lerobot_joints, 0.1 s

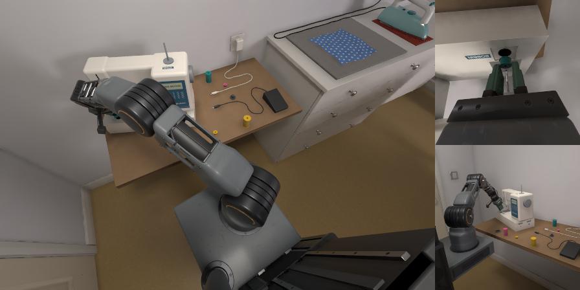R joints -27 55 62 -26 46 60, 668 249 117, 44 -13 -89, 29 96 0, 19. Torso joints 454. Base. Camera -2 132 705, 44 -26 -86, -51 -86 0
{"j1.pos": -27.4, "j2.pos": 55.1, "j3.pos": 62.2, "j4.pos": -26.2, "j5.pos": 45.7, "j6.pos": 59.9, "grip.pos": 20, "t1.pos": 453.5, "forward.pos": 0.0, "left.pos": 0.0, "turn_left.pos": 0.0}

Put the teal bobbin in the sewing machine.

{"j1.pos": -26.7, "j2.pos": 57.3, "j3.pos": 60.5, "j4.pos": -26.3, "j5.pos": 44.8, "j6.pos": 59.4, "grip.pos": 15, "t1.pos": 453.6, "forward.pos": 0.0, "left.pos": 0.0, "turn_left.pos": 0.0}
